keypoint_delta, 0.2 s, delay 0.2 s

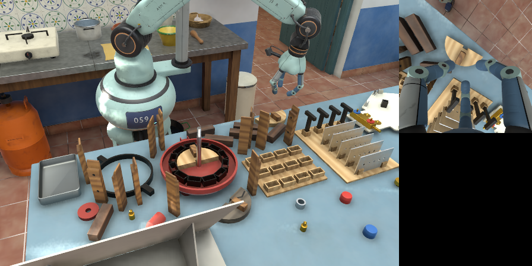R 300 544 1014, -13 98 16, 88 3 48, 42, tips 0 -29 146, 25 14 146, -25 14 146. Base. Camera 687, 0 59 81, 100 -1 0

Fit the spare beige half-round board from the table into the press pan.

R499574499497501499505500503t500500500i500500500m501500500 B500500500
